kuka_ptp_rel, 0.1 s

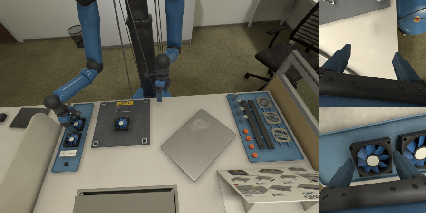R joints 26 17 86 0 -103 64, 492 -415 785, 0 0 -100, 100 1 0, 88. L joints -17 -9 131 0 -113 84, 373 126 863, 15 -5 -99, -91 38 -16, 94. Torso joints 647. Base. Camera 963 132 1598, -56 -3 -83, 4 100 -6

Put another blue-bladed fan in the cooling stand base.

R: PTP_REL {A1 -0.03, A2 -0.04, A3 -0.63, A4 -0.01, A5 0.67, A6 0.03}
